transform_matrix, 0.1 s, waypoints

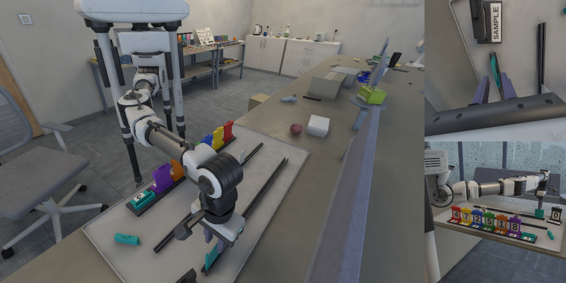R 931 -40 100, 0 -1 -100, -91 -42 1, 26. Base. Camera 1147 -172 567, -73 39 -56, 46 89 2
matrix: 0.416 -0.909 -0.004 0.931 -0.909 -0.416 -0.006 -0.040 0.004 0.006 -1.000 0.100; gripper: 0.026
base: 0.000 0.000 0.000

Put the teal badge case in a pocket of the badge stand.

matrix: 0.423 -0.906 -0.003 0.931 -0.906 -0.423 0.002 -0.040 -0.003 0.002 -1.000 0.081
base: 0.001 0.000 0.000
